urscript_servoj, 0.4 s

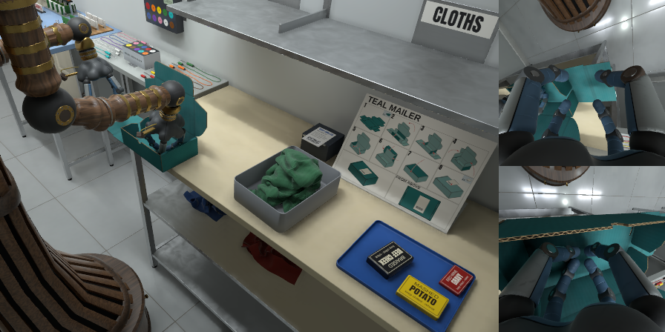R joints -27 -6 15 84 23 -72 -40, 482 -70 886, 4 37 -93, 69 66 30, 19, tips 0 -19 178, 20 0 179, 0 20 179, -20 0 179. L joints -2 -15 5 106 20 -91 -66, 422 179 976, 2 -32 -95, -44 85 -29, 75, tips 0 47 179, 47 0 179, 0 -48 179, -48 0 179. Torso joints 744. Base. Camera -185 -1101 1733, 59 53 -61, 69 -72 4
servoj([-0.4646, -0.0982, 0.2599, 1.4605, 0.4069, -1.2622, -0.7025]) # right
rq_move(230) # right
set_thumb([0.000, -0.019, 0.178]) # right
set_index([0.020, 0.000, 0.179]) # right
set_middle([0.000, 0.020, 0.179]) # right
set_ring([-0.020, 0.000, 0.179]) # right
servoj([-0.0279, -0.2638, 0.0826, 1.8500, 0.3450, -1.5848, -1.1564]) # left
rq_move(157) # left
set_thumb([0.000, 0.047, 0.179]) # left
set_index([0.047, 0.000, 0.179]) # left
set_middle([0.000, -0.048, 0.179]) # left
set_ring([-0.048, 0.000, 0.179]) # left
set_torso([0.744])
set_base([0.000, 0.000, 0.0000])

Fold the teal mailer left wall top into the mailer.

servoj([-0.4640, -0.0962, 0.2606, 1.4428, 0.4104, -1.2468, -0.7117]) # right
rq_move(214) # right
set_thumb([0.000, -0.032, 0.185]) # right
set_index([0.019, 0.000, 0.179]) # right
servoj([0.0670, -0.3083, 0.0818, 1.8862, 0.4103, -1.5726, -0.9503]) # left
rq_move(156) # left
set_index([0.048, 0.000, 0.179]) # left
